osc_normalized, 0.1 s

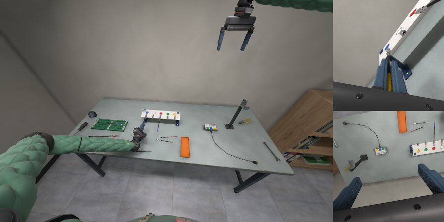R 800 -296 741, 0 0 -100, 0 100 0, 110. L 800 243 120, 99 -14 4, -2 -40 -91, 7. Camera 149 4 880, 74 3 -67, 4 -100 0

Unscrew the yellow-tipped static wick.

[0.000, -0.001, 0.000, 0.000, 0.000, 0.000, -1.00, 0.003, 0.000, 0.000, 0.005, -0.004, -0.001, 0.99]
